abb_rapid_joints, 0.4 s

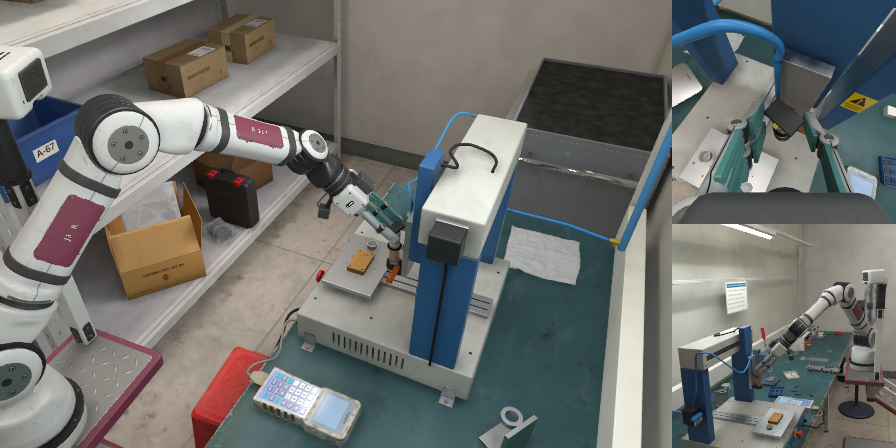R joints -65 38 -7 82 -48 35 74, 730 570 1075, 67 21 -71, 34 -94 4, 43. Torso joints 405. Camera 952 -269 1753, -30 73 -61, 93 38 0
MoveAbsJ [-65.1,37.8,-6.8,81.9,-47.5,34.9,73.9], vmax, fine, tool0;
g_MoveTo 43.5;
Set_torso [404.5];

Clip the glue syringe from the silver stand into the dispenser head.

MoveAbsJ [-63.7,39.2,-5.3,82.9,-50.0,33.2,76.9], vmax, fine, tool0;
g_MoveTo 34.0;
